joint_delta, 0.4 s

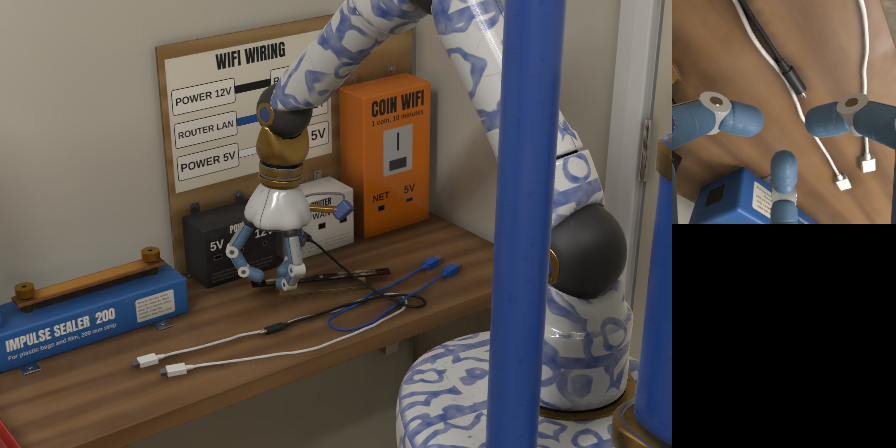R joints -14 30 10 106 1 41 -104, 476 197 75, 0 10 -99, -59 80 8, 29, tips 0 -23 133, 19 12 133, -20 11 133. Torso joints 500. Base. Camera -832 681 790, 83 -37 -41, -41 -91 -2

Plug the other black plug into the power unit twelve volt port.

R511551502518491435480499t500500500i500500500m500500500 B500500500
